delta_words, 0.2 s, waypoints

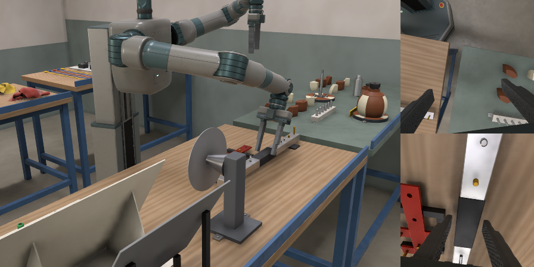R 253 604 1499, -26 90 -34, 80 0 -60, 58. L 258 279 2002, 0 100 0, 31 0 95, 128. Base. Camera 648, 0 33 94, 100 1 0

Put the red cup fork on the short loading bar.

R right 5 up 42 away 15 tipaway 1 tipright 1 L right 0 B500500500
